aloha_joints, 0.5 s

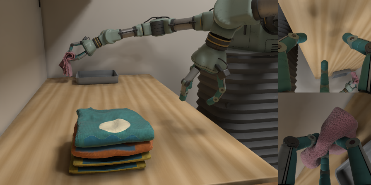R joints 83 49 -94 50 94 -19 -172, 791 -495 137, 90 0 -45, -45 0 -90, 10, tips 0 -17 145, 8 5 143, -10 7 144. L joints 116 75 -121 131 -106 68 64, 392 280 104, 20 -33 -92, 87 50 1, 79, tips 0 48 147, 41 -24 147, -41 -24 147. Torso joints 262. Base. Camera 681 962 289, -18 -95 -24, -98 18 0
[2.028, 1.309, -2.120, 2.283, -1.846, 1.193, 1.122, 0.56, 0.000, 0.048, 0.147, 0.041, -0.024, 0.147, -0.041, -0.024, 0.147, 1.449, 0.852, -1.644, 0.875, 1.637, -0.324, -2.994, 0.07, 0.000, -0.017, 0.145, 0.008, 0.005, 0.143, -0.010, 0.007, 0.144, 0.262, 0.000, 0.000, 0.000]

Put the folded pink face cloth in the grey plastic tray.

[2.028, 1.309, -2.120, 2.283, -1.846, 1.193, 1.122, 0.56, 0.000, 0.048, 0.147, 0.041, -0.024, 0.147, -0.041, -0.024, 0.147, 1.366, 0.856, -1.504, 0.877, 1.588, -0.383, -3.000, 0.00, 0.000, -0.004, 0.138, -0.006, -0.003, 0.135, 0.005, -0.003, 0.134, 0.262, 0.000, 0.000, 0.000]
